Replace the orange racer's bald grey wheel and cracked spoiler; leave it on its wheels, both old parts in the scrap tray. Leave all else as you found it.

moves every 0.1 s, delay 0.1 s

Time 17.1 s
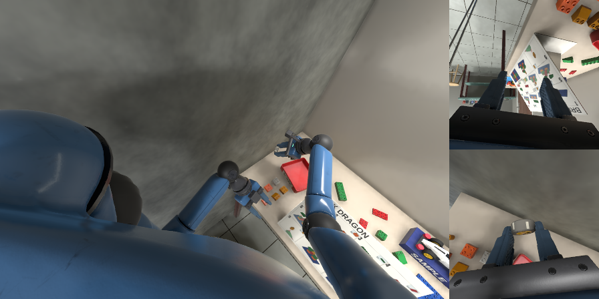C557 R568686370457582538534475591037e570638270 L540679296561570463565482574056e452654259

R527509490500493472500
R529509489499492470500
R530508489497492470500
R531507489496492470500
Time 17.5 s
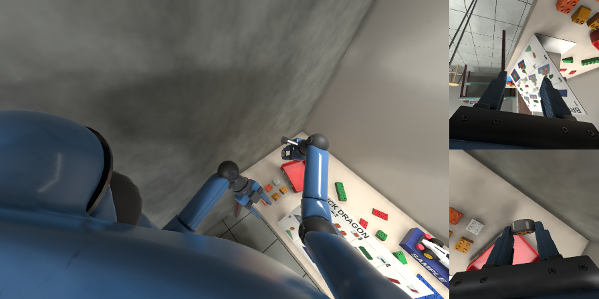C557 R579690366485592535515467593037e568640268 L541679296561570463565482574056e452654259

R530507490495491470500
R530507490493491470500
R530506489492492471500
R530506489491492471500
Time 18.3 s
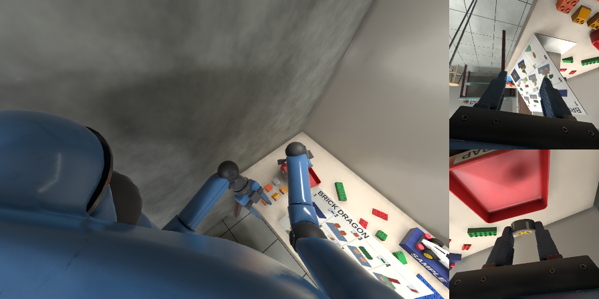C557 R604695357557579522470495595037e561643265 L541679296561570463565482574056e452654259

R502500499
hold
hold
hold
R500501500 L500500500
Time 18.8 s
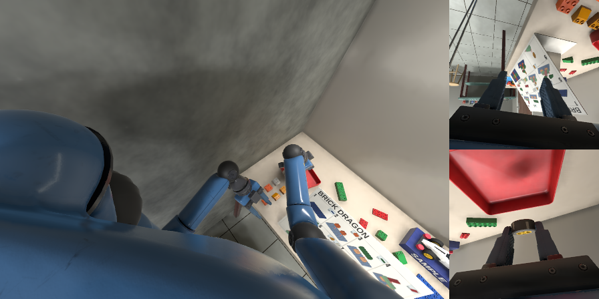C557 R606695356562575521468500595037e561643265 L541679296561570463565482574056e452654259

R500505500e500505500 L500505500e500505500
R500513500e500513500 L500513500e500513500
R500520500e500519500 L500520500e500519500
R500523500e500520500 L500523500e500521499
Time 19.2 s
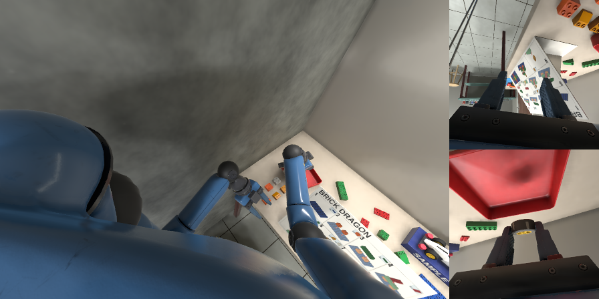C557 R606696356562575521468500595037e561641265 L541679296561570463565482574056e452653259

R500522500e500520500 L500523500e499520499
R500518500e500520500 L500519500e500520500
R499511500e500517500 L500511499e501517501
hold
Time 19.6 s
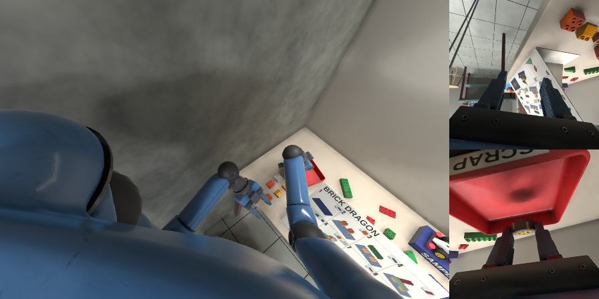C557 R606696356562575521468500595037e561641265 L541680296561570463565482574056e452653259

hold
hold
hold
hold
R500509500
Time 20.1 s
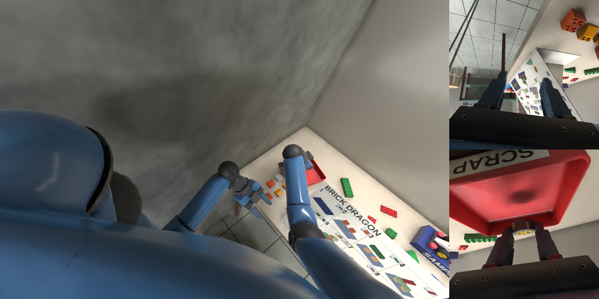C557 R606695356562575521468500595037e561643265 L541679295561570463565482574056e452654259

R500518500
R500522500
R500522500500500500515
R500513500
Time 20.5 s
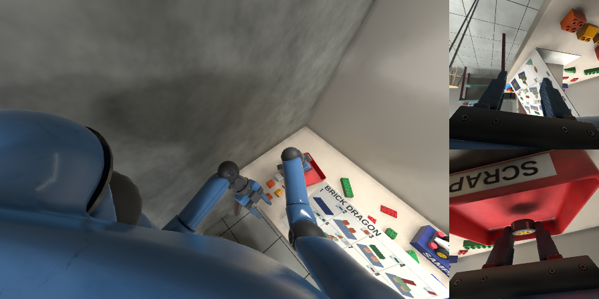C557 R606703356563575521468500595037e561641267 L541679295561570463565482574056e452654259

hold
R499500500
hold
hold
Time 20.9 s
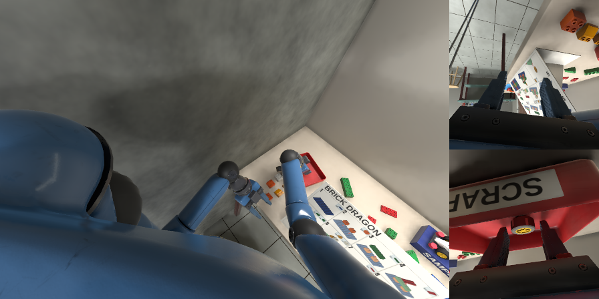C557 R606705356562575521469500595052e561641267 L541679295561570463565482574056e452654259

hold
hold
R498495499 L494497497499496500500
R495489498 L488494494498492499500
R491481497 L486494492498490499500
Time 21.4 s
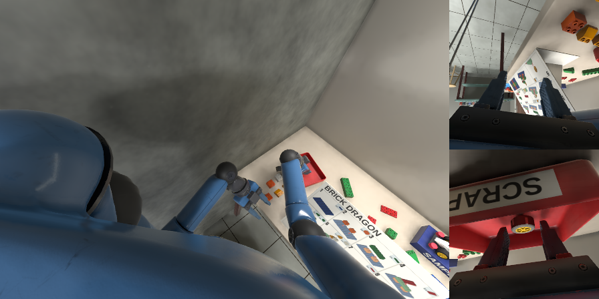C557 R605704356562575521468500595052e561642266 L539678294563570465562483577056e451653257

R488473497 L487494492498491499500
R490464501502501501500 L492496495499494499500
R494458507504503501500 L498499498
R499455512506504502500
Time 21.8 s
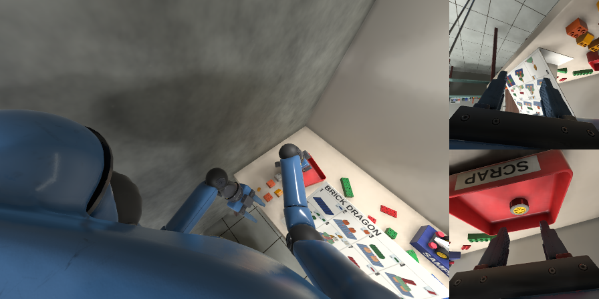C557 R601690357562575522469497595052e560643264 L535676292567568471553483583056e445652250

R503454517508504502500
R507455520508505502500
R508457521508505502500
R508461519508505502500
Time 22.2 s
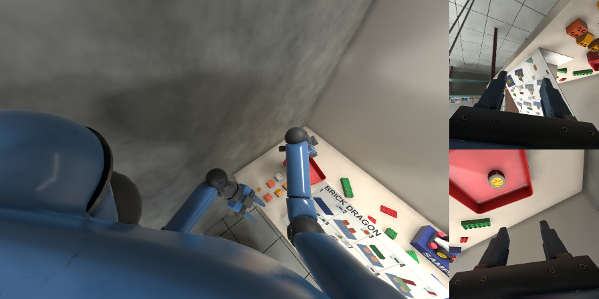C557 R603668365561574527477484596052e560639271 L535676292567568471553483583056e444652249

R507468516507504502500
R504481509504502501500
hold
hold
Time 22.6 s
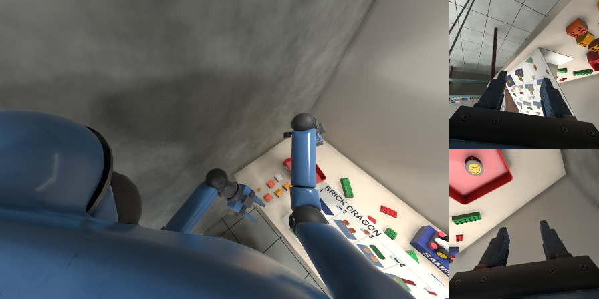C557 R605659369561574530481477596052e562636275 L535676292567568471553483583056e444652249

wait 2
B500499500
B499496498
B498491495
B496485492
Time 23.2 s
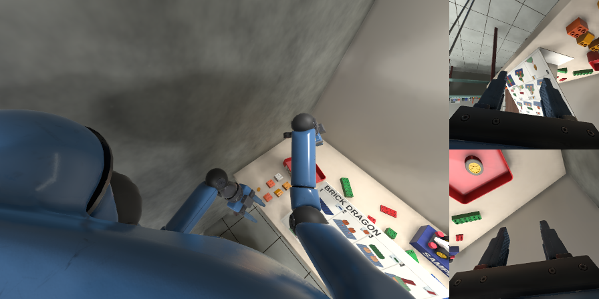C557 R605659369561574530481477596052e562636275 L535676292567568471553483583056e445652249

B494480489
B493475486
B492471484
B491467482
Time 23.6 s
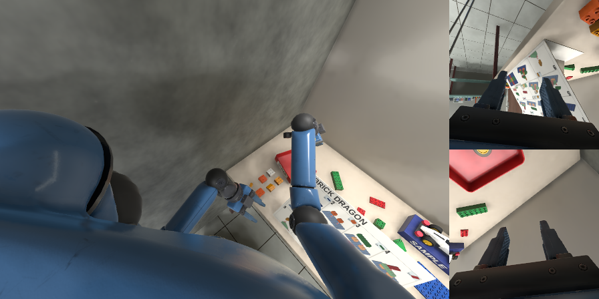C557 R605659369561574530481477596052e562636275 L535676292567568471553483583056e445652249

B490464480
B489461478
B488457477
B487454475
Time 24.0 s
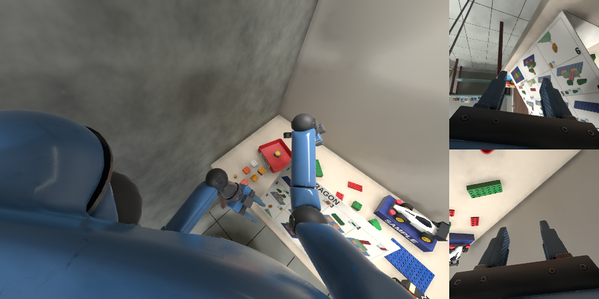C557 R605659369561574530481477596052e562636275 L535676292567568471553483583056e445652249

B486452473
B486450472
B485447471
B485446470
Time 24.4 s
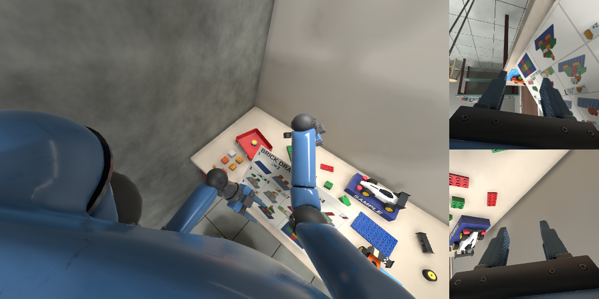C557 R605659369561574530481477596052e562636275 L535676292567568471553483583056e444652249

B484446470
B484446470
B484445470
B485445470
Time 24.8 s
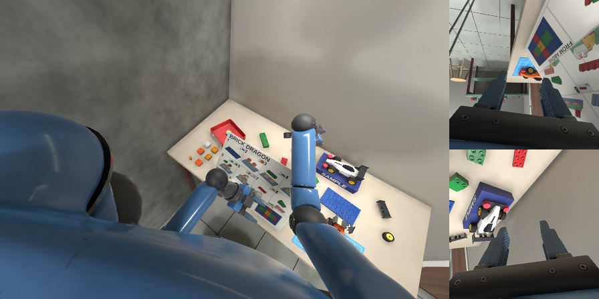C557 R605659369561574530481477596052e561636275 L534676292567568471553484583056e444652249

B485447470
B485448471
B485450472
B486452474
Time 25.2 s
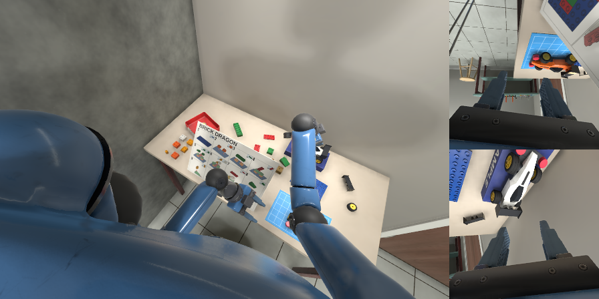C557 R605659369561574530481477595052e561636275 L534676292567568471553483583056e444652249

B487455475
B489458477
B490462478
B490465480
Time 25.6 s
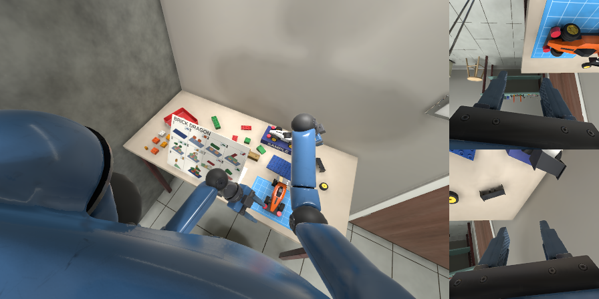C557 R605659370561574530481477595052e563636274 L534676292567568471553483583056e446652249

B491468483
B493473486
B494478487
B495482489
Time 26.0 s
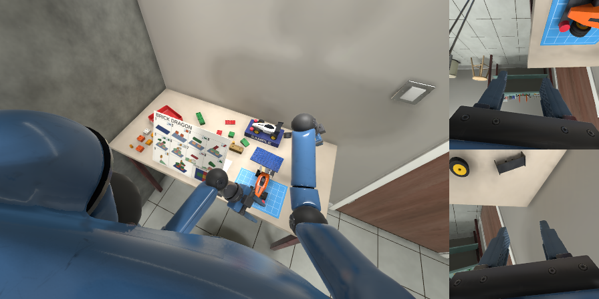C557 R605659370561574530481477595052e562636275 L534676292567568471553483583056e445652249

B497486493
B498492496
hold
hold
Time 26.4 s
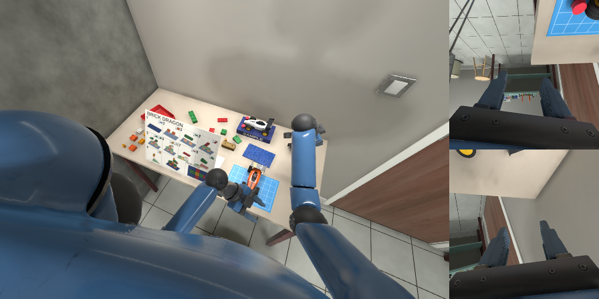C557 R605659370561574530481477595052e561636275 L534676292567568471553483583056e444652250

hold
hold
hold
hold
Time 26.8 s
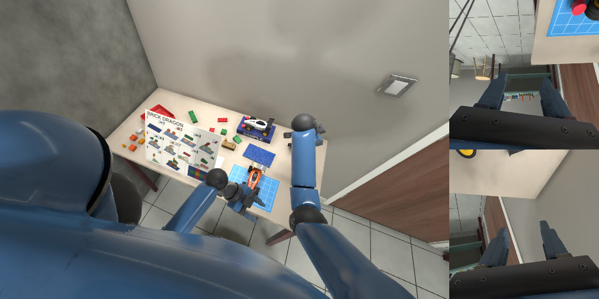C557 R605659369561574530481477596052e562636275 L535676292567568471553483583056e445652249

hold
hold
hold
L506502507500497501503
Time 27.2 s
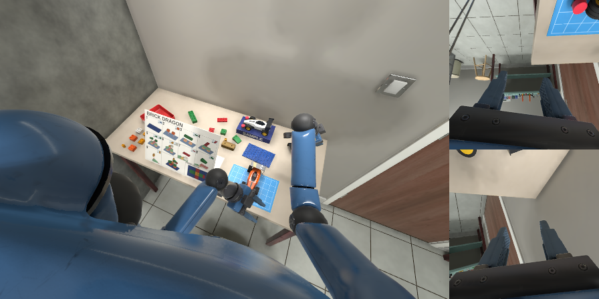C557 R605659370561574530481477595052e561636275 L534676292567568471553483583056e444652249

L514504515499492502500
L523507525498487504500
L530510533498483505500
L534509538499480504500
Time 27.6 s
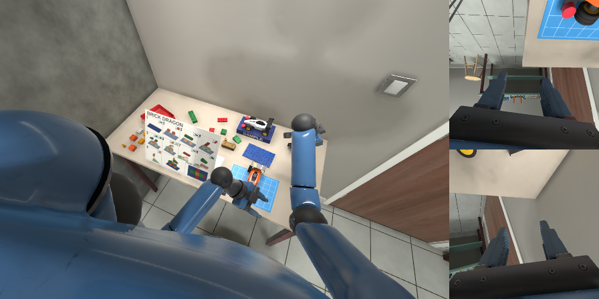C557 R605659370561574530481477595052e562636275 L542679301568571480540487591059e450653257

L534508539499479503500
L533507538498479501500
L533507538498478500500
L534509538498479500500
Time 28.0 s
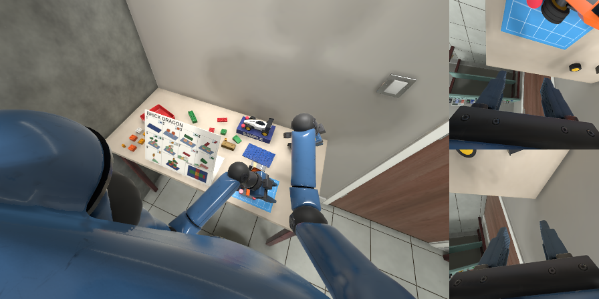C557 R605659369561574530481477595052e562636275 L557683318569573499511491599059e460654267

L534510538498480499500
L534512537499480497500
L533514536499481496500
L532516535499483496500
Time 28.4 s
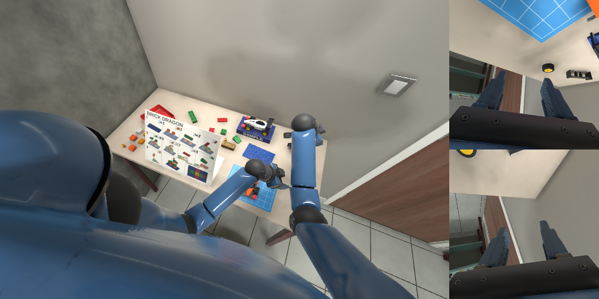C557 R605659369561574530481477596052e561636275 L573688334568571518480494598059e471652276

L532517534499484496500
L531519531499485496500
L527518527499487496500
L520514520499491496500
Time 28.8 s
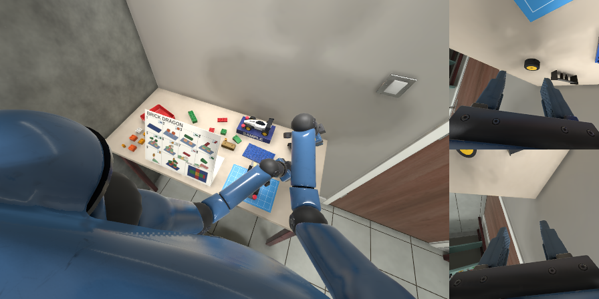C557 R605659369561574530481477595052e562636275 L585695347566568531460498592059e482649282

L512508512500495497500
L504504505
L500501501500499500500
hold
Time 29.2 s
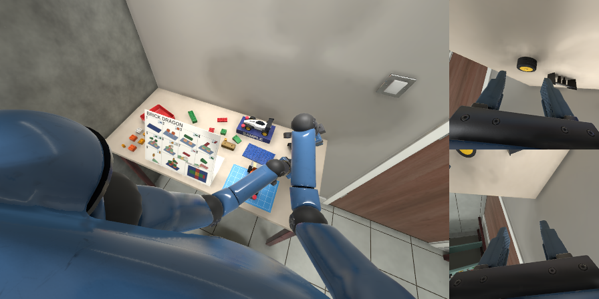C557 R605659369561574530481477596052e561636275 L591699353566565536452500588059e488646287

hold
L503504502
L505508504
L506510504
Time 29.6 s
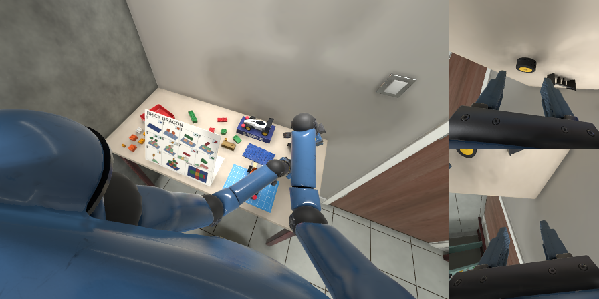C557 R605659370561574530481477595052e562636275 L592700354566566537451500587059e489646287

L507512504
L507511504
L506509503
L504506502
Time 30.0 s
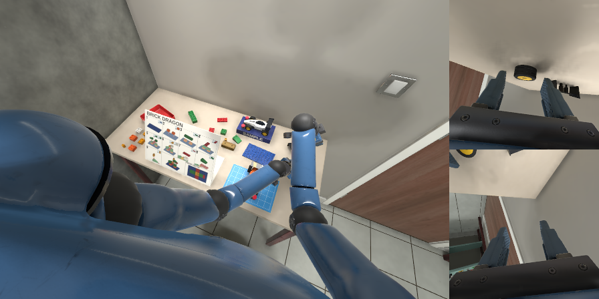C557 R605659369561574530481477595052e562636275 L595705356566566537451500587059e494643290

L502503501
L501501501
hold
hold
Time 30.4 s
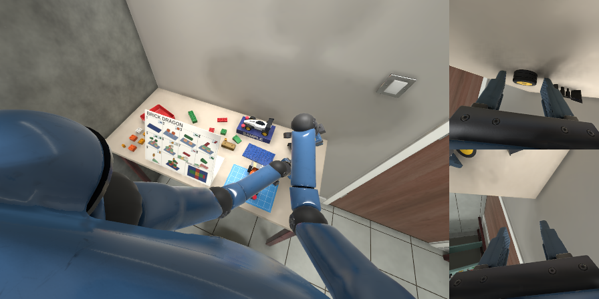C557 R605659369561574530481477595052e561636275 L596707357566566537451500587059e496641292

L500500500500500500460
L500500500500500500460
L500499499500500500460
L499500499500500500460
L499500500500500500460
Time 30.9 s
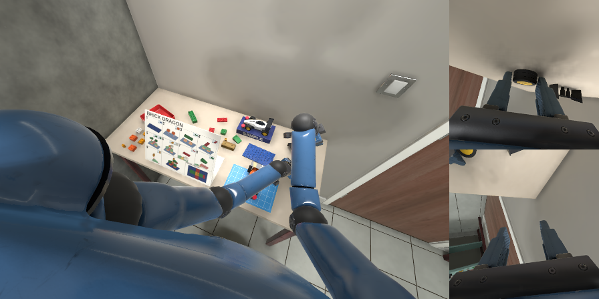C557 R605659369561574530481477595052e561636275 L596706357566566537451500587037e496641292

hold
hold
L500500500
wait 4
R499502498503502505504 L500496500
R497504495506504510500 L500491500
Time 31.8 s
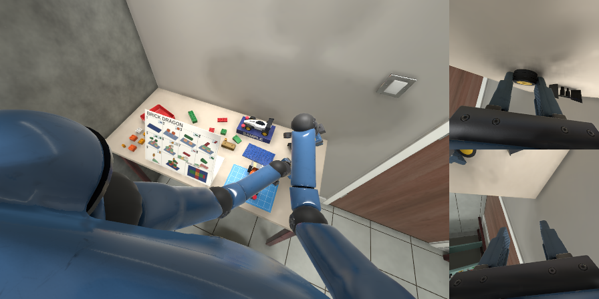C557 R605659369560574530482476595052e562636275 L596706357566566537451500587037e496641292

R495508491509507517500 L499483500498499499500
R494511487511509524500 L497478500494497497500
R494511485511511528500 L493476502485493494500
R493511485510512528500 L490476503478490492500
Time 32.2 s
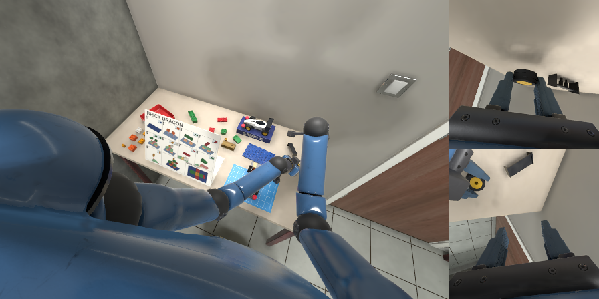C557 R603663365540585535503460592056e565639271 L595699357567566534448508585037e493643291

R493513485509512529500 L488478504475488491500
R492513485508512529500 L487481504473488491500
R491512485506512529500 L487484504472488492500
R490512486505512530500 L488486504472488493500
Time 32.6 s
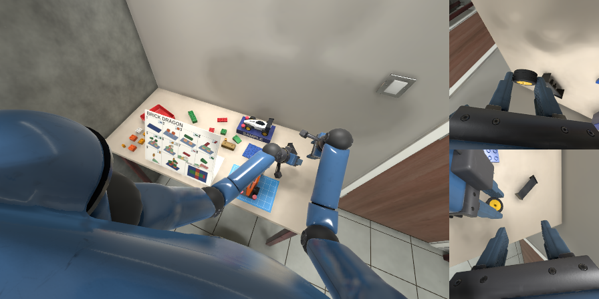C557 R599669358508590542538458582056e570643263 L589689359571568520438546563037e489644293

R488512488504512530500 L488487504472487494500
R486512490503511530500 L487488504472487495500
R483511493502510531500 L487489504472488496500
R481512495500509531500 L487488504471488496500
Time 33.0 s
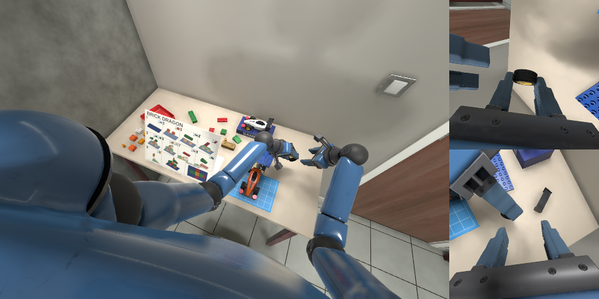C557 R594674353475584549568479571056e573645256 L584684360575566505435572524037e487643297

R478511498499508530500 L487488504471488497500
R477509501499507529500 L488489504473489499500
R482507502500506523500 L490490503478492500500
R488504502500503515500 L493492502485495500500
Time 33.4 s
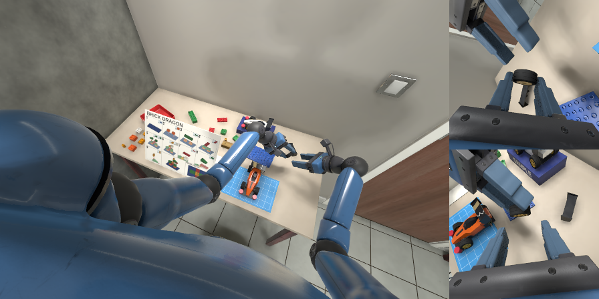C557 R584679353447567552578513562056e575646253 L578679362577563491437575481037e486641302

R494502501500501507500 L497496501493497500500
R498500500 L499499500498499500500
hold
hold
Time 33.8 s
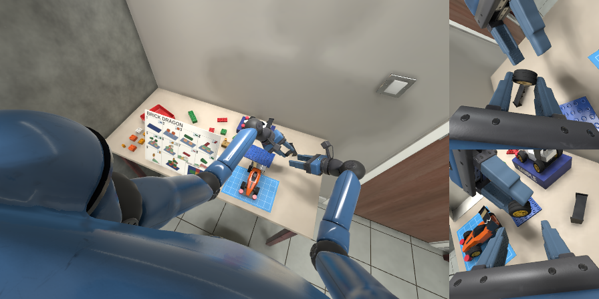C557 R582680353442561554577521560056e575646253 L577678362578562487438573471037e485640305

hold
hold
R497499504
R494498507 L500499500
R492497509
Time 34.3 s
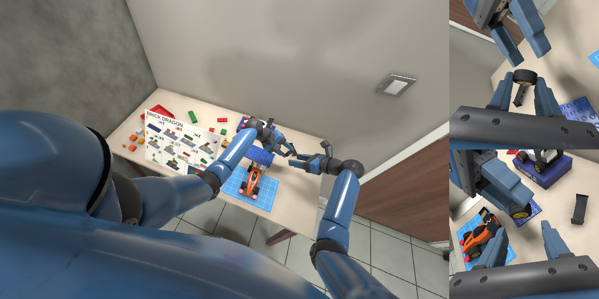C557 R581680354442561553577521560056e575646253 L577678362578562487438573471037e485640305

R492497510500501501500
R493498510
R495498508500500500500
R496499505
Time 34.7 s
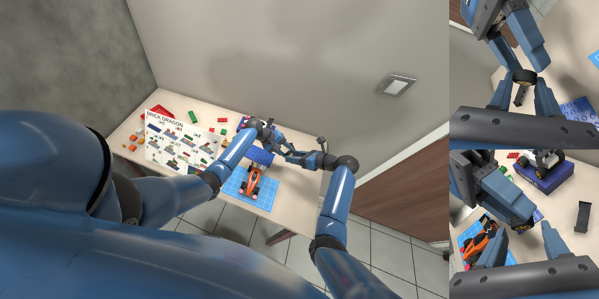C557 R578679359442561554577521560056e575645257 L577677362578562487438573471037e485640305

R497499503
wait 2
R500499500500500500460
R500499500500500500460
R500500500500500500460
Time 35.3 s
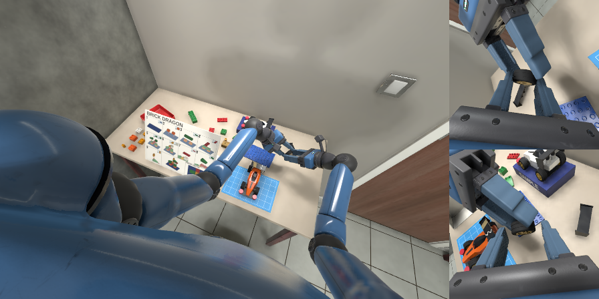C557 R577678360442561554577521560056e575645257 L577677362578562487438573471037e485640305

hold
R500499500500500500460
R501499500500500500490
R500499500500500500490
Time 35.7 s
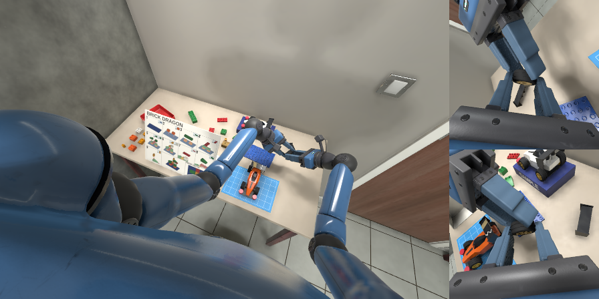C557 R577678360442561553577521560037e575644257 L577677362578562487438573471037e485640305

R500500499500500500490
hold
hold
R500499500
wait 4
R501499499
hold
hold
hold
L499500500500500500515
hold
hold
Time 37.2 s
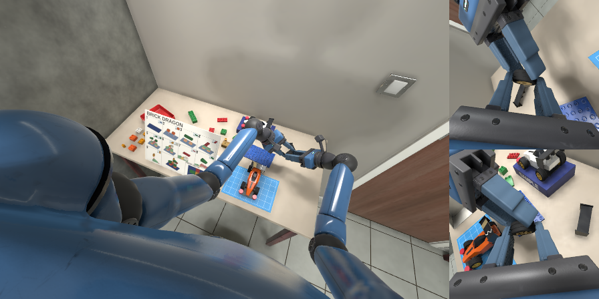C557 R577678360442561553577521560037e575644257 L577677362578561487438573471037e485640305

hold
hold
hold
R501500498 L499499502
R503501496 L496498506
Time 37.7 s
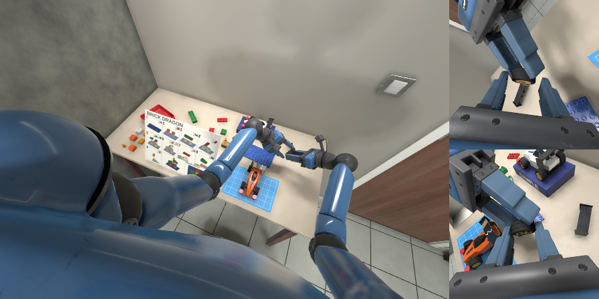C557 R577678359442561553577521560037e575645257 L577677363578562487438573471052e485640305

R504502492 L487498510498498502500
R505504487500499499500 L475498512495495506500
R501510482501495496500 L464498509491492510503
R493518479501490493500 L457498504487488514500
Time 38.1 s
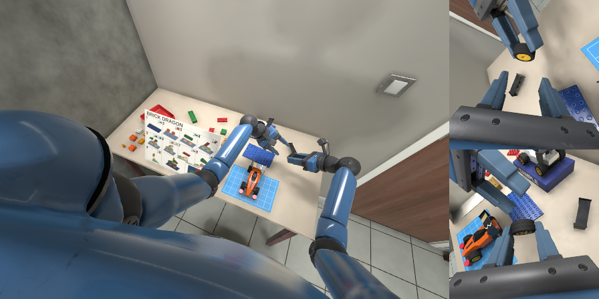C557 R579680355442562553577520561037e575645255 L569677367574566488435567464052e483640306

R486521480501486491500 L454499498485485517500
R481521483501484490500 L455501493485483518500
R478520488501484491500 L459505489485482518500
R475522491501484492500 L462509486486481518500
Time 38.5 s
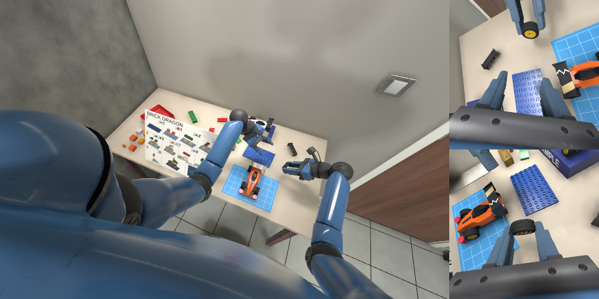C557 R573689347441569541564509577037e572647252 L549677366559580487434539436055e478643304

R474525493502485493500 L464515484488481519500
R475527494502486494500 L465521484489480519500
R480524496501489495500 L469524486491482516500
R486518497501492497500 L476523490494486513500
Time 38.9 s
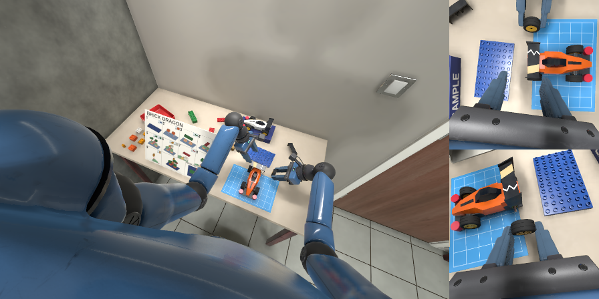C557 R561701344440574529545501589037e569648252 L533684359540591487450509414055e475646298

R491511498500495498500 L485516494496491509500
L494507497498496504500
R500500500500500500500 L499501499500499501500
hold
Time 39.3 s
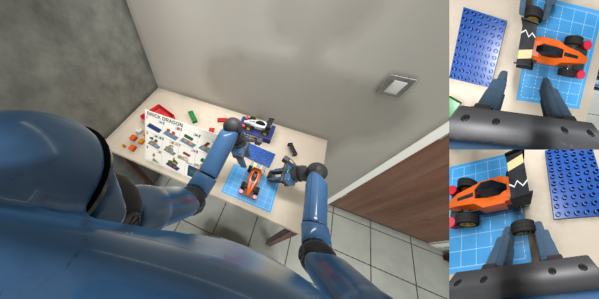C557 R558705343440576526540500592037e568647254 L528690357531594486460500408055e473648295

hold
hold
L502507499
R499500500 L505515498500500501500
R498501501 L506521497
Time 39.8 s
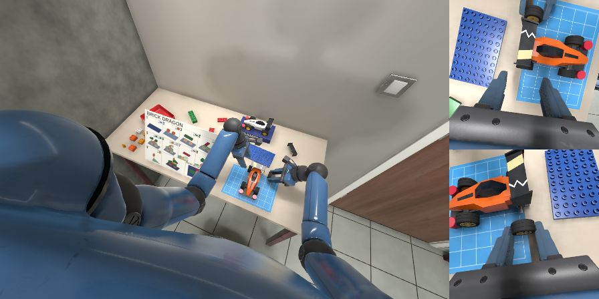C557 R559705344440576526540500592037e568647254 L528691357531594487460500408055e473648295

R498501501 L507524496501500501500
R497501501 L506522496
R496501501 L504518498
R496500501 L503515499
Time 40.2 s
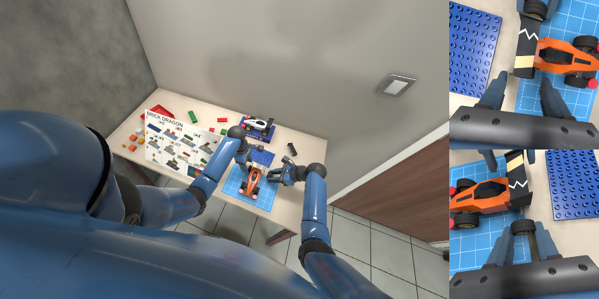C557 R557705344440576526540500592037e567647254 L531701355530595487460500408055e474648293

R497500500500501501500 L503512499
L502508499
R500500500500500500500 L501505499
R500500500
